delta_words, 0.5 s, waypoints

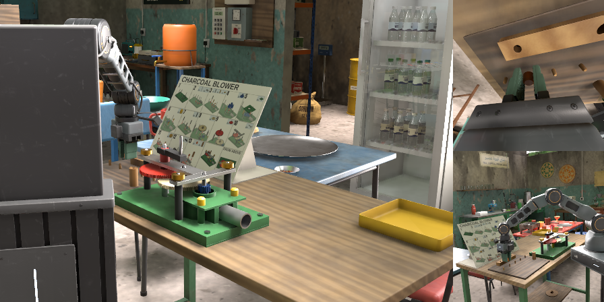R -294 420 1649, 0 100 0, 68 0 -74, 19. Base. Camera 474, 0 24 97, 100 -1 0

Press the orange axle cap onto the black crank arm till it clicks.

R right 75 up 87 near 160 tipaway 0 close 18 B500500500
